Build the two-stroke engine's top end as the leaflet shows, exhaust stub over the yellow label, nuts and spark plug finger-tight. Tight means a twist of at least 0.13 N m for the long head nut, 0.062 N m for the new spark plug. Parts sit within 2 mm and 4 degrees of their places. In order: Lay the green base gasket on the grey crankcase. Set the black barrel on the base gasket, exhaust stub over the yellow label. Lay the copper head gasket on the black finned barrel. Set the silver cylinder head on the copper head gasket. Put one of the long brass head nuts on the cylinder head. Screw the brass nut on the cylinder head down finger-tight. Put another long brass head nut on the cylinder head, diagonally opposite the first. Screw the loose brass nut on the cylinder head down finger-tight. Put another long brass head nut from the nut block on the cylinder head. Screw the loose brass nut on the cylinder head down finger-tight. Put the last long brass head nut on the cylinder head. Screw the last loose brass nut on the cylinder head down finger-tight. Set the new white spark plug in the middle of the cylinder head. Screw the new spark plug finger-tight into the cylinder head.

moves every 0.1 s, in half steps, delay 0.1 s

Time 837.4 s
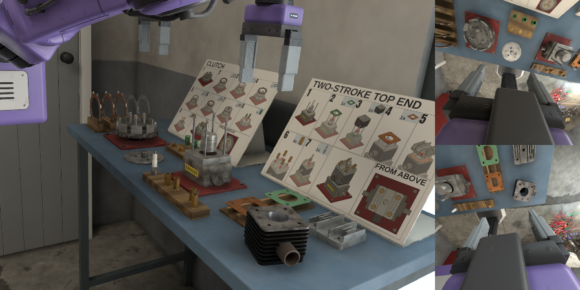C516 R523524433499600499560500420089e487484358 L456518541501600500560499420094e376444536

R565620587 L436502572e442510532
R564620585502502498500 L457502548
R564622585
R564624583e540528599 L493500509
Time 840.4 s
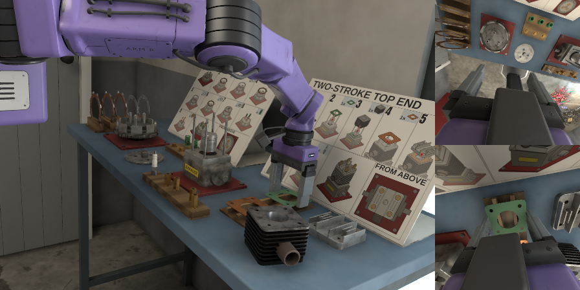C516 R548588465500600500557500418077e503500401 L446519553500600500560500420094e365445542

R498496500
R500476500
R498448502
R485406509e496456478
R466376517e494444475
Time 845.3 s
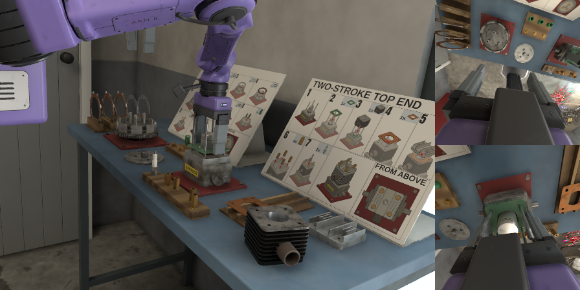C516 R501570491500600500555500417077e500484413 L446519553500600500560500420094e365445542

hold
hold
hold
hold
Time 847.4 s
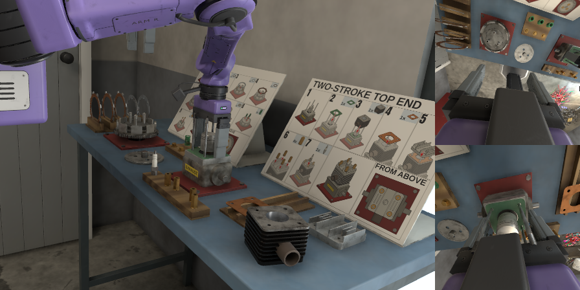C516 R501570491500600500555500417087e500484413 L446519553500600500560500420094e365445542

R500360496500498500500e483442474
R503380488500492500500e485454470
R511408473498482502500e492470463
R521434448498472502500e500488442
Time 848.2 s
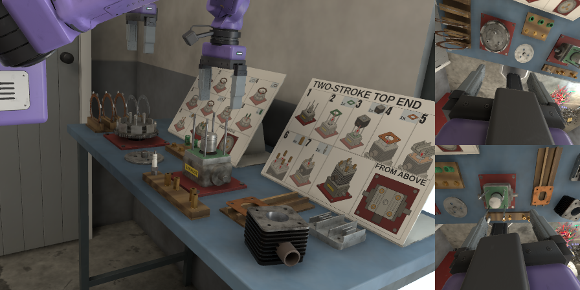C516 R505539480500600500571500430094e497474396 L446519553500600500560500420094e365446542

R557508353498442500500e486556366
R555522355498440500500e479566375
R553534355498440500500
R553546357498440500500
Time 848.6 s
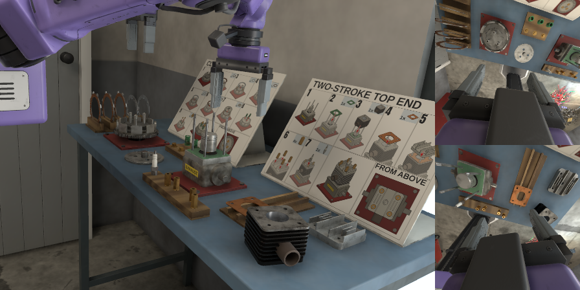C516 R515539456500600501590501457094e496482374 L446519553500600500560500420094e365445542

R553554359498442500500
R552562363498442500500
R552568369498442500500
R546578380496444500500
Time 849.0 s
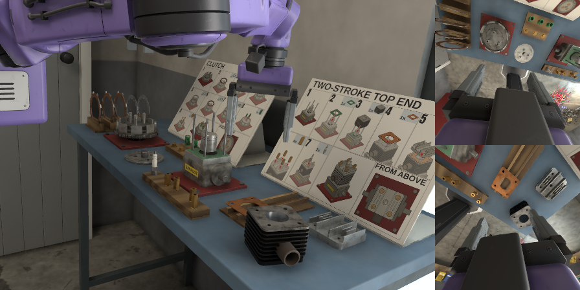C516 R524547434500600501599501489094e489494357 L446519552500600500560500420094e365446542

R541584398496448500500
R530586425498458498500
R519584452498470498500
R509570475500482498500
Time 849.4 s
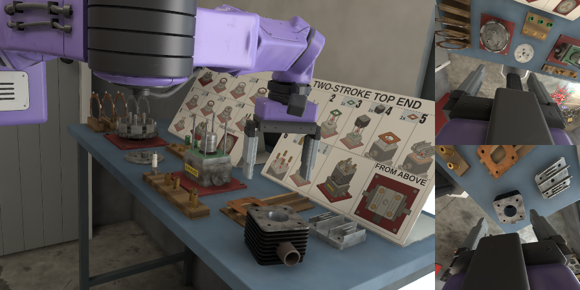C516 R531560416499600500598501519094e482502348 L446519552500600500560500420094e364446542

R503552490
R500530496
hold
R500504500
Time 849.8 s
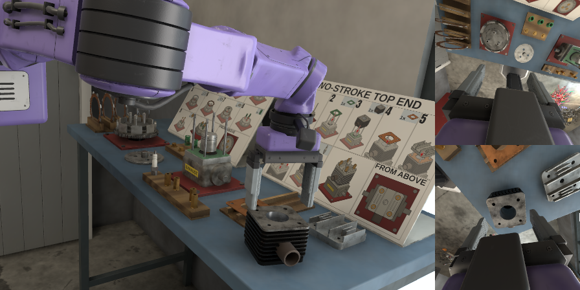C516 R532570413500600500596500527094e481503347 L446519553500600500560500420094e365445542

hold
hold
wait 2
R500518502
R502536504
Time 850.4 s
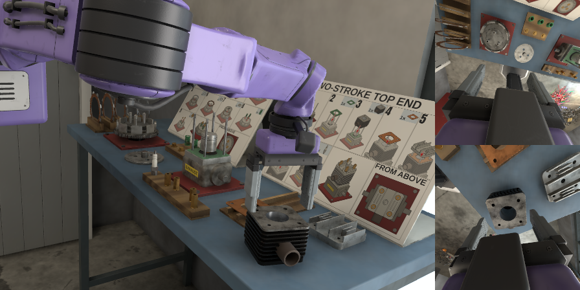C516 R532570413500600500596500526094e481503347 L446519553500600500560500420094e365445542

R502554504
R502554502
R500540502
R500520500
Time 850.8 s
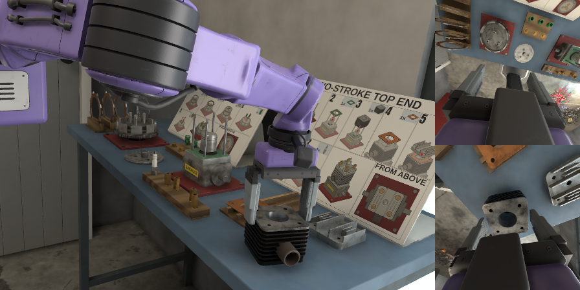C516 R532577414500600500596500527094e483503349 L446519553500600500560500420094e365445542

hold
hold
hold
hold
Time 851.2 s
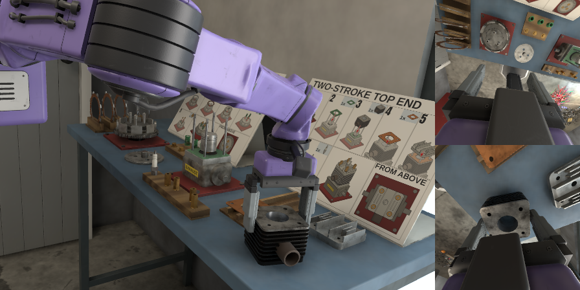C516 R532580414500600500596500526094e483503349 L446519553500600500560500420094e365445542

R500500500500500500480
hold
hold
hold
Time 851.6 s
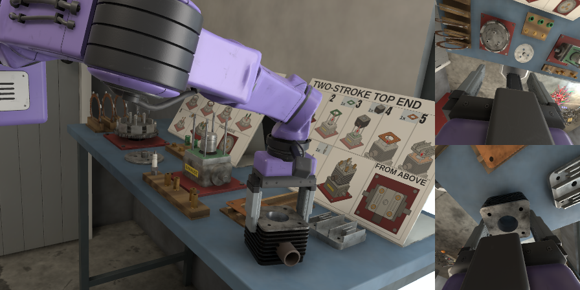C516 R532580414500600500596500526085e483503349 L446519553500600500560500420094e365446542

R500488500
R500464500
R497430512500508500500
R489398529500522500500
R478378554500536500500
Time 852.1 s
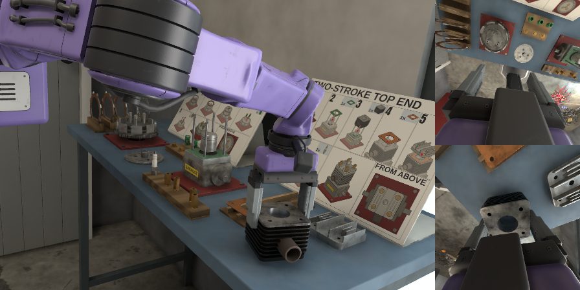C516 R532576414499600500597501526085e482503349 L446519552500600500560500420094e365446542

R470378577500544500500
R464386593500548498500
R461398603500548498500e541454554
R459404608500548498500
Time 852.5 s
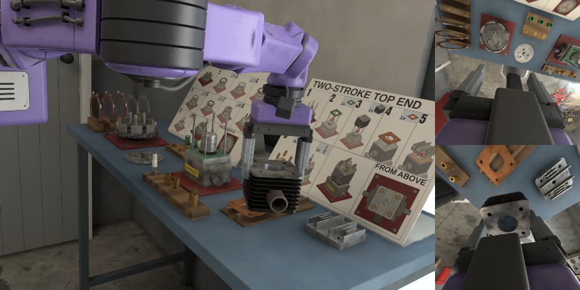C516 R528558424499600500600501504085e485498352 L446519552500600500560500420094e365445542

R455408610500548500500
R452408612500548500500
R452410612500548500500
R452412612500548500500
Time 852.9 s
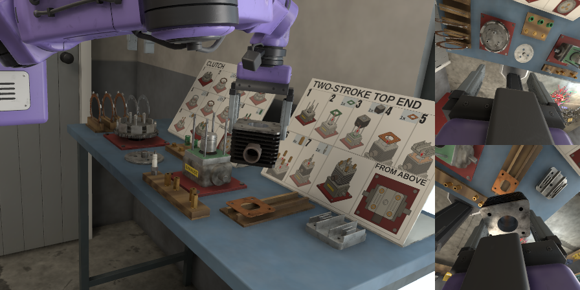C516 R521544441500600499597500476085e492489363 L446519552500600500560500420094e365445542

R452416612502548498500
R452420614502548498500e508428597
R450426617502548498500e502432603
R447440621500548500500
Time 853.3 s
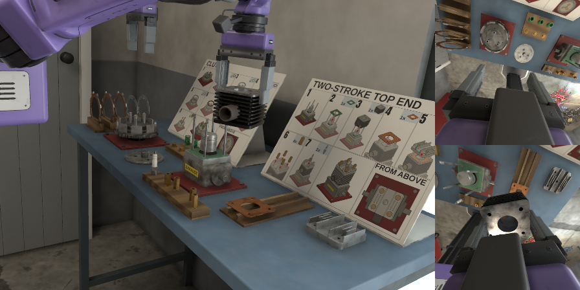C516 R514531460500600500587500450085e495476378 L446519553500600500560500420094e365445542

R445460627500548500500
R447486621500546500500
R453510606502540498500e490476599
R464528579502532498500
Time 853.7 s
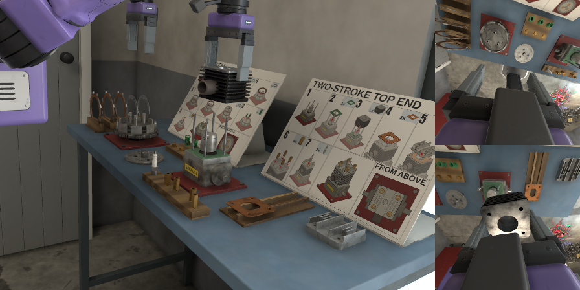C516 R506524480499600499570500428085e493466397 L446519553500600500560500420094e365445542

R477540550502526500500
R487544525502518500500
R495542510
R498530502
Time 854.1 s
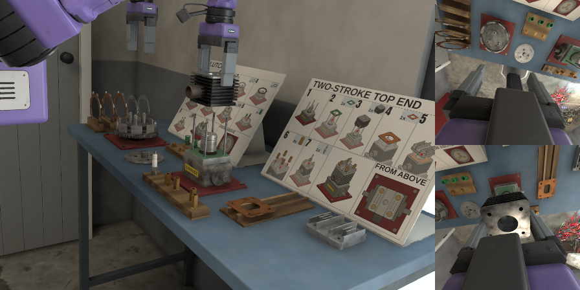C516 R501530491500600500557500418085e493466408 L446519553500600500560500420094e365445542

R498516500
hold
hold
hold
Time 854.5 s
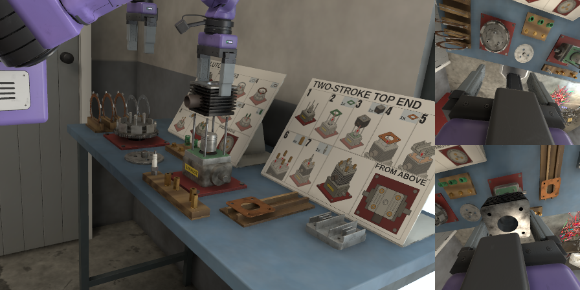C516 R500535491500600500556500417085e494467408 L446519553500600500560500420094e365445542

R500494498
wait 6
R496492500
hold
hold
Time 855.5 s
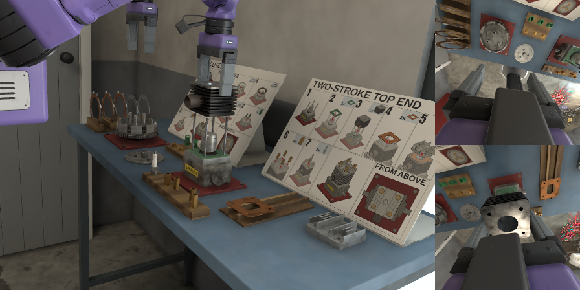C516 R501535491500600500556500417085e494467408 L446519553500600500560500420094e365445542

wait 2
R498498498
R498502498
R498506498
R498508498
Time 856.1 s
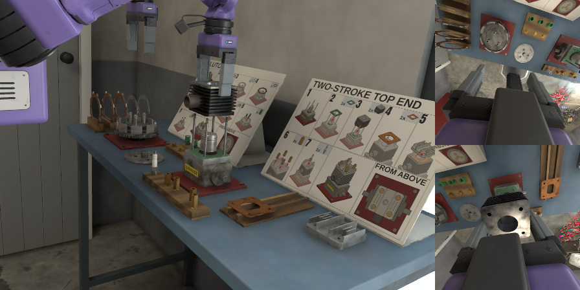C516 R500535491500600500556500417085e494467408 L446519553500600500560500420094e365445542

R498508498
R498508498e506512501
R498506500e504510500
hold
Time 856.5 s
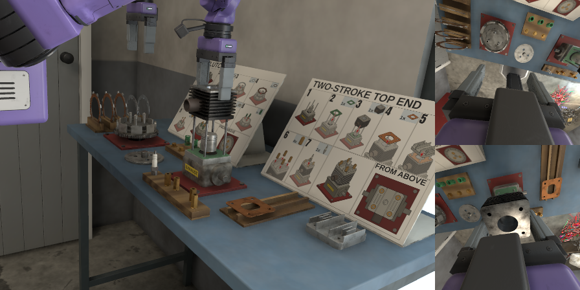C516 R500537491500600500556500417085e494468408 L446519553500600500560500420094e365445542

hold
hold
hold
R498516498
R498536498
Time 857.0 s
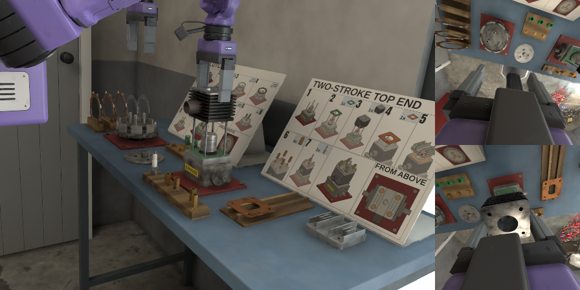C516 R500538491500600500556500417085e494469408 L446519553500600500560500420094e364446542

R498556498
R498558498
R498558500e513528509
R498556500
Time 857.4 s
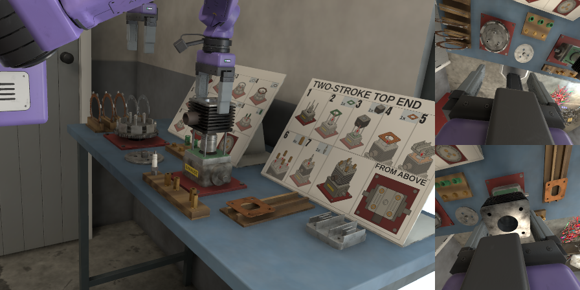C516 R500546491500600500556500417085e496471409 L446519553500600500560500420094e364446542

R498552498
R498544498
R498532498
R498522500
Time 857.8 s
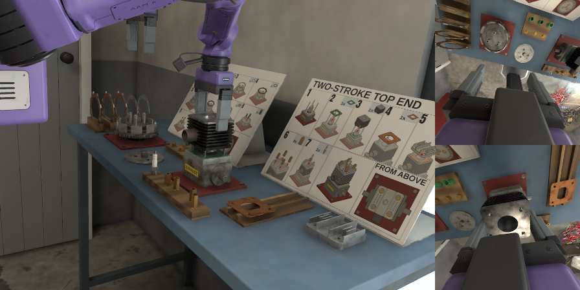C516 R500556491500600500556500417085e498476411 L446519553500600500560500420094e365445542

R498514500
R498508500
R498504500
hold
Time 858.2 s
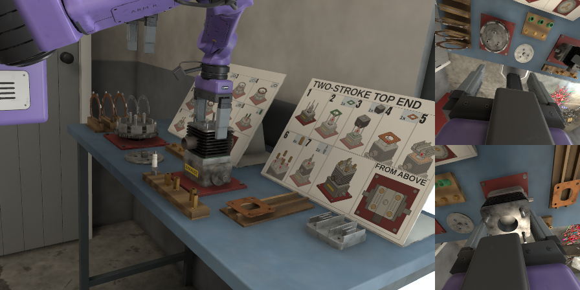C516 R500560491500600500556500417085e498477411 L446519553500600500560500420094e365445542

hold
hold
R498502498500500502510
hold
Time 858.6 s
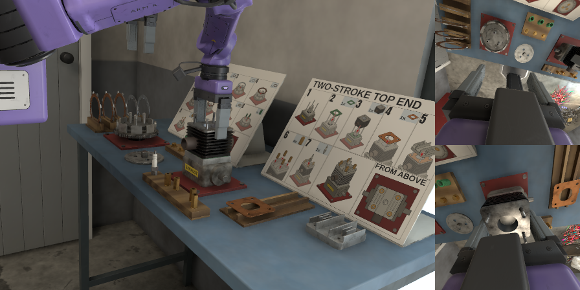C516 R500560491500600500556499417085e498477412 L446519553500600500560500420094e365445542

R498500498
R500490500
R500450500e495484487
R502408498e488466481
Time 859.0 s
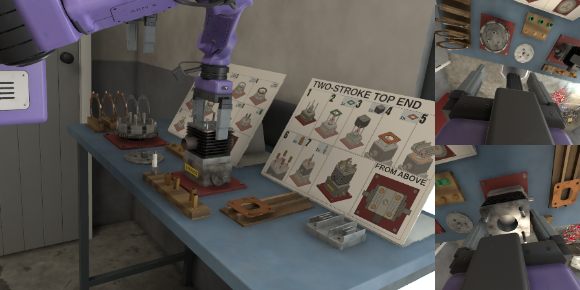C516 R500560491500600499556500417094e498477412 L446519553500600500560500420094e365445542

R505398492e487462473
R508418481500500500495
R520444460
R535462437500498500500
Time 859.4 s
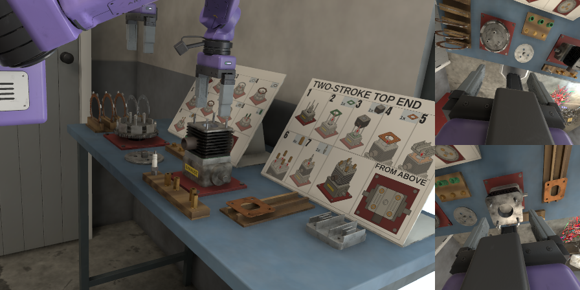C516 R501545489500600500556500417089e496472408 L446519553500600500560500420094e365446542

R551484411e505508412
R563510392e508526398
R568544384e510546399
R566574386498498500500
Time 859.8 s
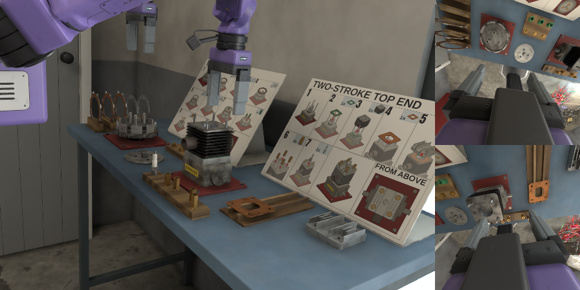C516 R509543475500600500556501417089e497472395 L446519553500600500560500420094e365446542

R561600396
R556614405498498500500
R549620417e502562444
R540618428e502560458
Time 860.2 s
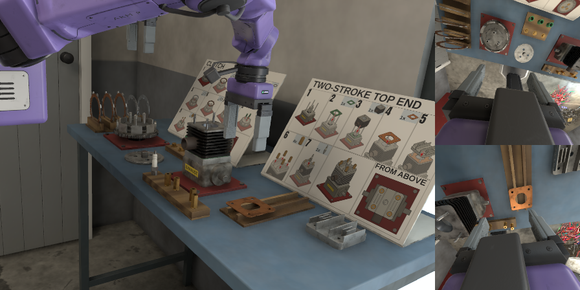C516 R520559458499600500557500418089e498481381 L446519553500600500560500420094e364445542

R528610447500498498500
R518600466
R508578483
R503556494
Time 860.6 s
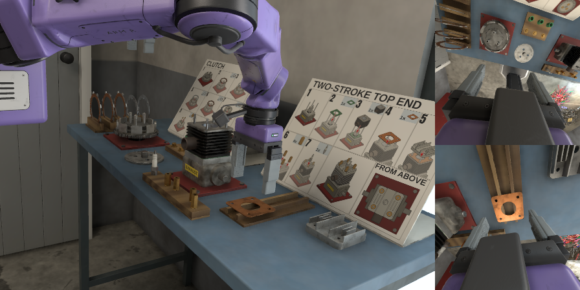C516 R524577449500600500558500419089e498490376 L446519552500600500560500420094e364445542

R500530500
hold
R500504500500500500500
hold
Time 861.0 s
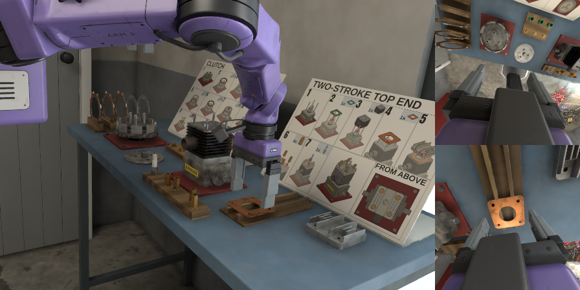C516 R524582449500600500558500419089e499492377 L446519553500600500560500420094e365445542

hold
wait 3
R500520500500502500500
R500538500
R500540500
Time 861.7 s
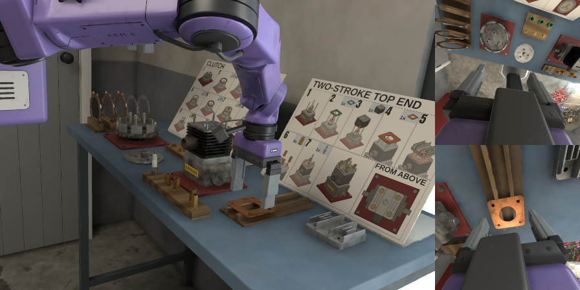C516 R524583449500600500558500419089e499492377 L446519553500600500560500420094e365445542

hold
hold
hold
hold
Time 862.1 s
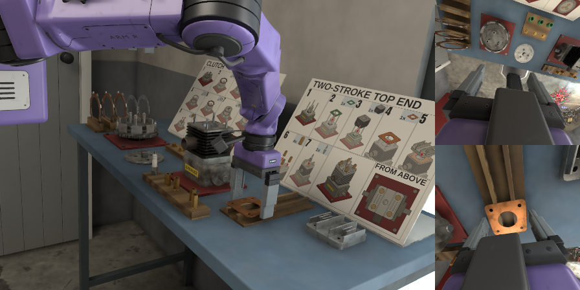C516 R525588449500600500557500418089e500494379 L446519553500600500560500420094e365445542

R500500500500500500477
R500500500
hold
hold
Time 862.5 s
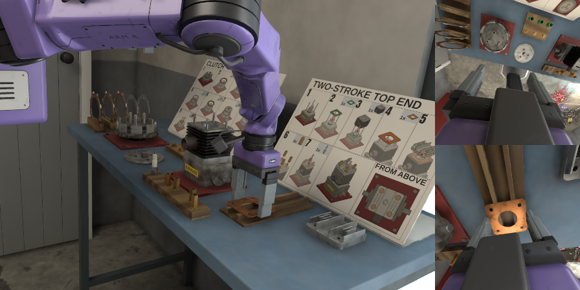C516 R525588449500600500557500418077e500494379 L446519553500600500560500420094e365445542

R500486500
R500464500e495496487
R495426508
R488390521500502500500
R478366540
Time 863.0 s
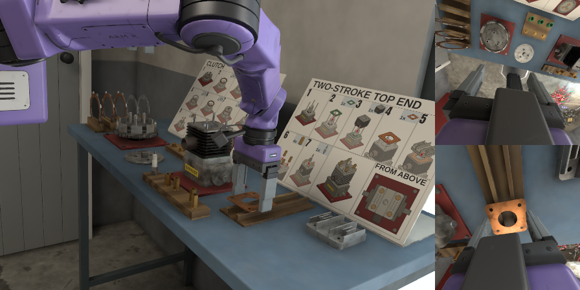C516 R525583449500600500557500418077e499493377 L446519553500600500560500420094e365445542

R468358559e494442521
R460362574e496440538
R455366584e496438554
R450374591e495434568
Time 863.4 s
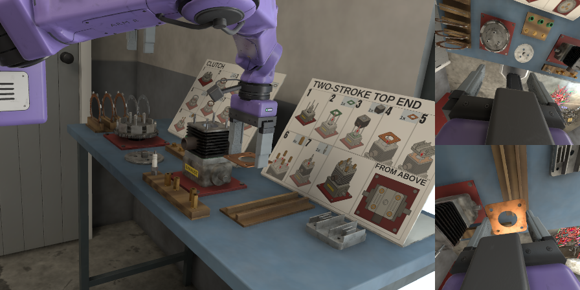C516 R520561457500600500557500418077e498484379 L446519552500600500560500420094e365446542

R446382599500502500500e490432579
R439404606e489440589
R434432610e486450597
R435466602e488468593
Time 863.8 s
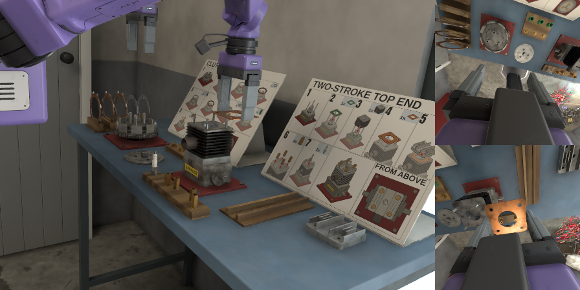C516 R512542473500600500556500417077e497473391 L446519552500600500560500420094e365446542

R445496585
R459522562
R474538542
R486546523
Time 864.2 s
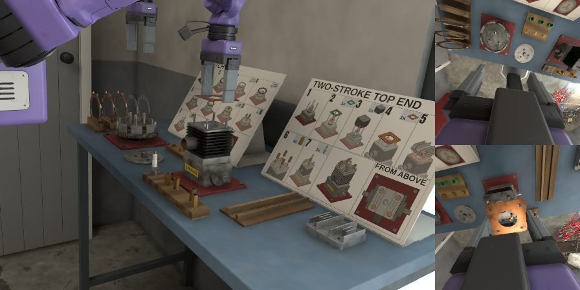C516 R502539488500600499556499417077e495469406 L446519553500600500560500420094e365445542

R493546511
R498536504
R498522500
hold
